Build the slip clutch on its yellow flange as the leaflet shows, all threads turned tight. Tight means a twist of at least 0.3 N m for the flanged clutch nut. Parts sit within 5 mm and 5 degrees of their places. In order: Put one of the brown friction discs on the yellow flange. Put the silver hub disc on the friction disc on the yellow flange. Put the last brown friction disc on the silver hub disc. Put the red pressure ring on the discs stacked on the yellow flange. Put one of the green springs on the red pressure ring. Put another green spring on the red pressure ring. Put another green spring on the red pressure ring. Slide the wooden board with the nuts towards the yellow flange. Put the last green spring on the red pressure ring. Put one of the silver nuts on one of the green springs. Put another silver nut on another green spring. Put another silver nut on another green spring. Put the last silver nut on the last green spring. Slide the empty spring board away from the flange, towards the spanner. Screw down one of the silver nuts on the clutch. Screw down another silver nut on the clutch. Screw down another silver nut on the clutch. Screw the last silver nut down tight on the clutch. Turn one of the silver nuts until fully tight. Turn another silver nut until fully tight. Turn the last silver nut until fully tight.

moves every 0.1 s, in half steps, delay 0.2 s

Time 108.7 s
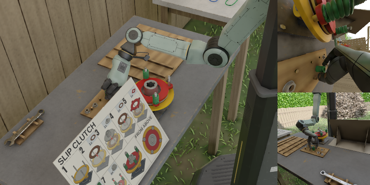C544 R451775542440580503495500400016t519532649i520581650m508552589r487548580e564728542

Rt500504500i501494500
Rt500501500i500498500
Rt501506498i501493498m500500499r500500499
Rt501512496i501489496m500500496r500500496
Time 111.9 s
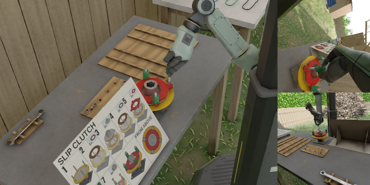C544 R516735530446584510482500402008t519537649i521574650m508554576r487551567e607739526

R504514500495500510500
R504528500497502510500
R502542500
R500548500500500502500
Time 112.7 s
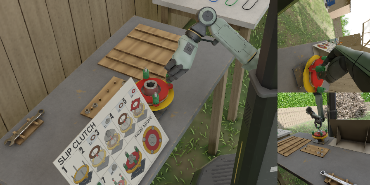C544 R516746530441580509481497402008t519537649i521574650m508554576r487551567e619739520

hold
hold
Rt502510497i502491497r500501500
R500498500t500502499i500498499r500501500
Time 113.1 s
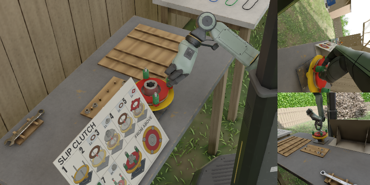C544 R517751530441580509481497402008t519537649i521574650m508554576r487551567e621738519

Rt500499500i500501500r500499500
R500496500r500499500
Rt500499500
Rt500499500i500501500
Rt500496500i499503500
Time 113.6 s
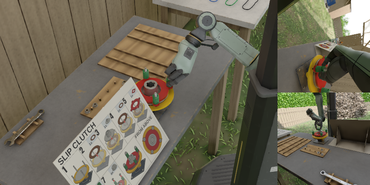C544 R517750530441580509481497402011t519535649i521576650m508554576r487551567e621738519

Rt500493500i498508500m500498504r500499504
Rt501492500i499508500m500497505r500499506
Rm500499508r500499506
Rr500499507
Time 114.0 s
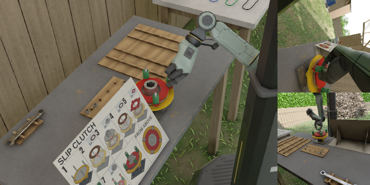C544 R517750530441580509481497402016t519532649i520579650m508553577r487550568e620738519

R500496500m500500504r500499506
R500482500m500500503r500499505
R500464500m500500503
R500450500m500500503
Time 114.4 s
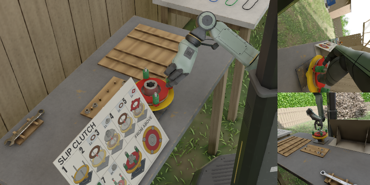C544 R517750530441580509481497402023t520526649i520585650m508552584r487549577e620738519

R498444500m500500503
R498452500m500501502
R500466500m500501502
R500482500
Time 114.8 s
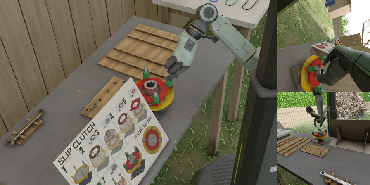C544 R517740530441580509481497402023t520526649i520586650m508551588r487548579e615739522

Rt500501500
hold
hold
Ri500501500
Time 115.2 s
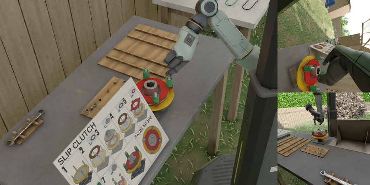C544 R517735530441580509481497402023t520527649i520586650m508552590r487548579e612739524

Rt499495501i499507501
Rt499482502i499520502
Rt499469501i499531500
Rt501468498i501531497
Rt501477497i501520496
hold
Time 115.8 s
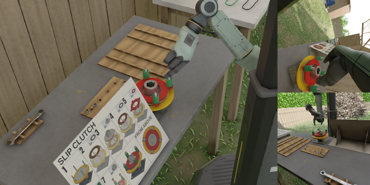C544 R517735530441580509481497402049t519510651i519605652m508552590r487548579e612739524

Rt500495499
hold
hold
R491502513498506496500t500503501i500496501
R478504526493514493500t500507501i500493501
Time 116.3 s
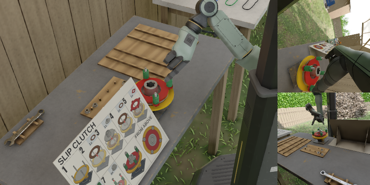C544 R517735530441580509481497402082t520487648i520624649m508552590r487548579e612739524

R463506539489522489500t500510501i500490501
R454510552488528483500t500511500i500492499
R443516561486534479500t500510500
R433524566484538477500t500510500i500495499
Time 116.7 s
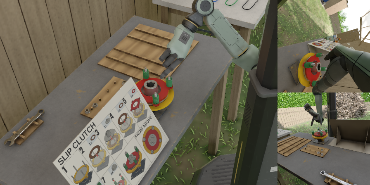C544 R512736535446584511471494404071t520494649i520615651m508552590r487548579e607739526

R427532566484540477500t500510500i500493500
R423540561484540479500t500510496i500490496
R418552553484542479500t500511489i500489491
R414562546484540479500t501510484i501490485
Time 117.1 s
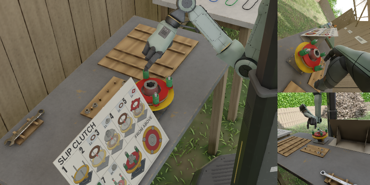C544 R499742550465593512445490417054t520506649i520607650m508552590r487548579e593738535

R413572536484538479500t501507487i502491485
R414580527486536481500t502506490i502491490
R423578521489532485500t502507494i502491495
R437572515491528487500t501506497i501492499
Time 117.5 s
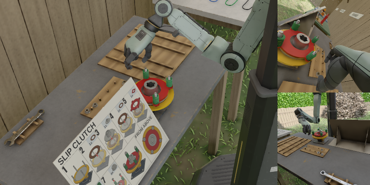C544 R481756560485599506421492439033t521520634i521592635m508552590r487548579e580735541

R463558511493520493500t500507499i500497500
R484544503498512496500t499502501
R496526500t500500499i501496499m500500499
Rt500499500i500498500m499500500
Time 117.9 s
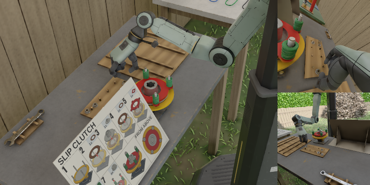C544 R468771564498600499410498457021t522527629i523582631m508552590r487548579e570731544

R502500500500500502500t500503500
Rt500502499i500499499m500501500
R500502500t500501500i500501500m501500500
R498512498i500500499
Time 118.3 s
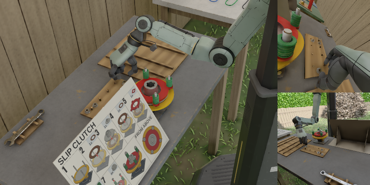C544 R468774564498600499409498459019t522528629i523580631m507552589r487548579e570731544

R498522496t500501500i500501500
R498530498t500502500
R500532500
R500528500
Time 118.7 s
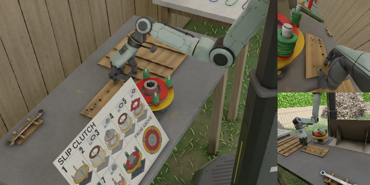C544 R467777564498600499409498459017t522530629i523580630m508552589r487548579e571731544

R502520500t500501500i500499501
R500510500t500505500i500496501
Ri500495500
Ri501495500
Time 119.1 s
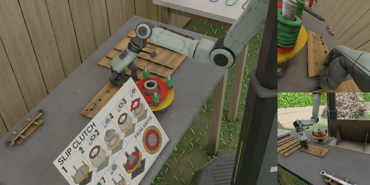C544 R467783564498600499409498459016t522532629i523581630m508552589r487548579e571731544

Rt500502500i501495500
Ri501495500
Rt500502500i500495500
Rt500503500i500495500
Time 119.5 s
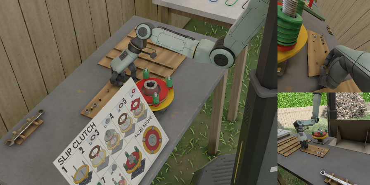C544 R467783564498600499409498459008t522536629i524575631m508552589r487548579e571731544

Rt500500499i500499499
Rt501502498i501497498m500500497r500501497
R500502500498500500500m500499496r500500496
R500500500t501504498i501496498
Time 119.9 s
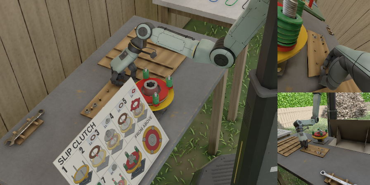C544 R467783564498600499409498459007t522537630i524572631m508552589r487548579e571731544

Rm500500496r500500497
Rm500500496r500500497
Rm500500496r500500497
R500496500m500500496r500501497
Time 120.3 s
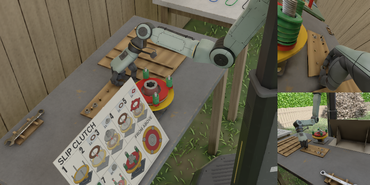C544 R467783564498600498409497459006t523536629i524572631m508551585r487548575e571731544

R500480500
R500464500
R500454498t499504499m500501498r500501498
R501452490
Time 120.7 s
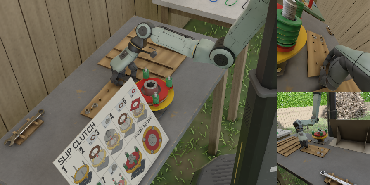C544 R467782564498600498409497459007t523536629i524572631m508552580r487549571e571731544

R502452474500498500500
R500450456500496500500
R500442430500492500500
R504434407500488500500
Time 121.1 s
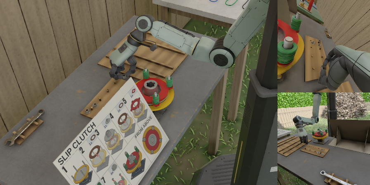C544 R467771561497600499409497458007t522536629i524572631m508553578r487550570e571731543

R511432397500486498500
R521432396500486498500
R532438405500484500500
R541448418498484498500
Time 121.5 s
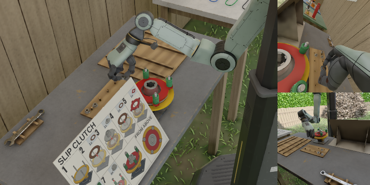C544 R468757542497600499413497451007t521536629i524572631m508553578r487550569e570732538

R539462438498486498500
R529476461498490498500
R514488481498494498500
hold
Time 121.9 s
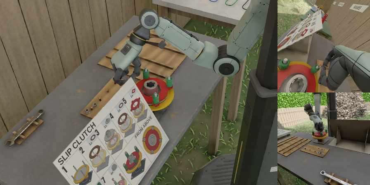C544 R476746524497600500418498442007t521536629i524572631m508553578r487550569e572733533

hold
R500500502
hold
hold
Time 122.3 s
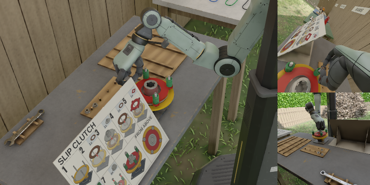C544 R478744521498600499420498440007t521536629i524572631m508553578r487550569e572733532

R500510500t502505498i501495498m500501499r500501499
R500522500t502506497
R502526500i501494498m500501498r499501498
R502522500
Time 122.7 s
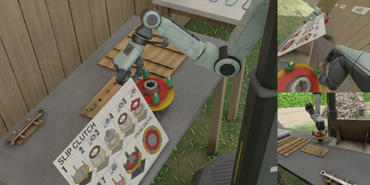C544 R478745521498600498420498440007t522536629i524572631m508553578r487550569e572733532

hold
hold
R500502498
hold
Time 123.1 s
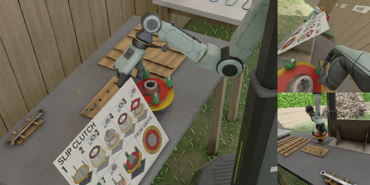C544 R478749521498600498420498440007t523537628i525572631m508554576r486551567e574734532

Rt500504499i500495498
R500500498t500501499i500498499
Rt500499500i500501500
R500498500
Rt500499500i500502500
Rt500497500i500504500m500499502r500499502
R500498500t500495500i499507499m500499507r500498506
Rt500494500i499507499m500498509r501497508
Rt500497500m500499509r501498508
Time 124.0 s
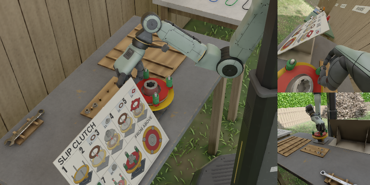C544 R478749521498600498420498440011t522534628i524575631m508553577r486551568e574734532

R500496500t500500501m499500507r501499506
R498478500r500500504
R488466503500504500500t500501500
R459490510500510500500m500500501
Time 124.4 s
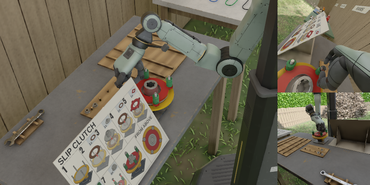C544 R478748521498600498420498440017t522531629i523581630m508552588r487548578e574734532

R427526514500518500500r500500501
R409552518500522500500
R403564520500524500500
R404568522500524502500
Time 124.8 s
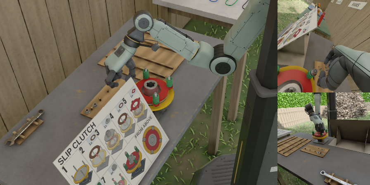C544 R466748524498600498414498448016t522531629i523581630m508552589r487548579e567731533

R405568520502524504500
R415566517502522504500
R429562514502520504500
R455554510500514504500
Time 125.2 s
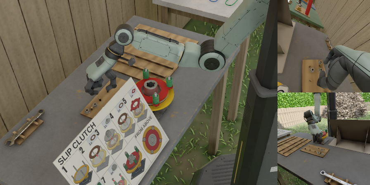C544 R445763529499600499407499464016t522531629i523581630m508552589r487548580e557726533

R480544506
R494524503500504502500
hold
hold
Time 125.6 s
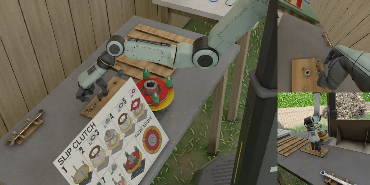C544 R437774530499600499404498472016t522531629i523581630m508552589r487548580e550722533

hold
R500512502502498502500
R502524502
R502532500
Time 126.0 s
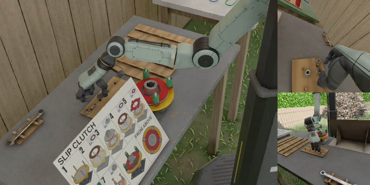C544 R437775530498600499404498472016t522531629i523581630m508552589r487548580e551722533

R500532500
R500528500
R500520500t500502500i500498500
R500510500t500505500i500495500
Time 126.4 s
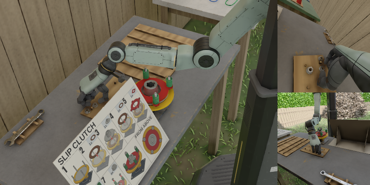C544 R437782531498600500404498472016t522531629i523581630m508552589r487548580e551722533

hold
Ri501495500
Ri501495500
Rt500501500
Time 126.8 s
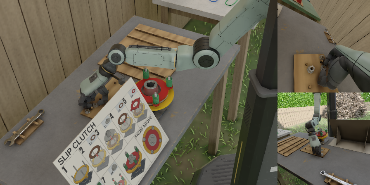C544 R437783531497600500404498472010t522536629i523577630m508552589r487548580e551722533

Rt500502500i500495500
Rt500503500i500495500
Rt500499500i500499500
Rt500502498i500498498m500500498r500500498
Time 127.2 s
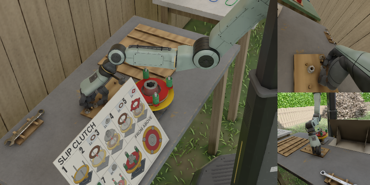C544 R437783531497600500404498472007t522537629i524573631m508552589r487548580e551722533

Rt500503498m500500496r500500496
Rt500504498i500496498
Ri501496499m500500496r500500496
Rm500500496r500500497
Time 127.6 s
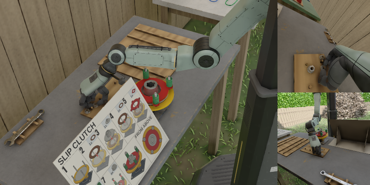C544 R437784531498600500404498472007t522537628i524573630m508552587r487548577e551722533

Rm500500496r500500497
R500498500m500500496r500501497
R500482500
R500464500t500503499m500501497r500501497
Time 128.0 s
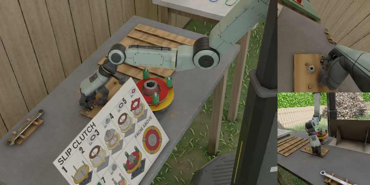C544 R437783531498600500404498472007t522537628i524573631m508552582r487548573e551722533

R502454502t500502500i500497499m500501499r500501499
R508452503m500500501r500501500
R525454510m500500502r500500502
R542456518m500500502
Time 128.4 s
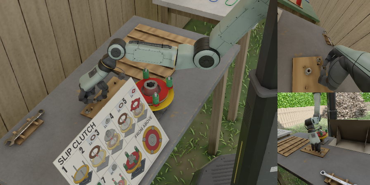C544 R437776531497600500404497472007t522537629i524572631m508553579r487550570e551723533

R565454529
R583448537498502500500t501504498i501496498
R594444542t501505498r500500499
R600442542500502498500m500500499r500501498
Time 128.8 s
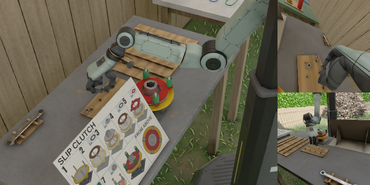C544 R448765536497600500404497472007t522537629i524572631m508553581r487550572e559727534

R604444539m500500498
R605446533500502496500t500505498m500500497r500501498
R604452523
R597462512
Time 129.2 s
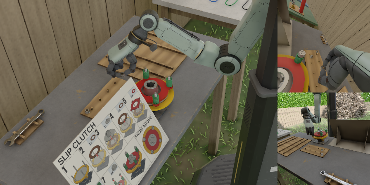C544 R471752544496600500404496474007t522537629i524572631m508553580r487551570e574733535

R576474499500502496500
R551486492
R528494494
Rt500504498
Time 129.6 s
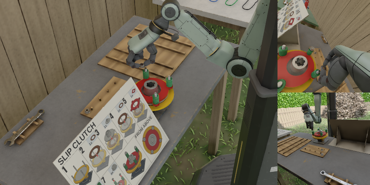C544 R490744545496600500403496475007t522537629i524572631m508553578r487551570e585737534

hold
Rt500503499i500497499m500500502r500499501
R500502500m500500503r500499502
R500510498t501503499r500499503
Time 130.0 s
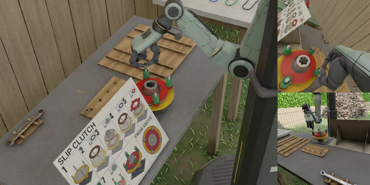C544 R492744545497600500403497475007t522537629i524572631m508553578r487551570e587737533

R500520498500500498500m500500502
R500524500
R500522502
R500512500
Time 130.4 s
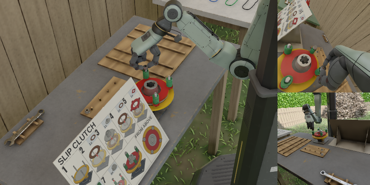C544 R492747545499600499403498475007t522537629i524572631m508553581r487550572e588737533

R500504500
hold
Rt500503499
hold
R500500500t500501500i500499500
R500498500t500499500i500501500
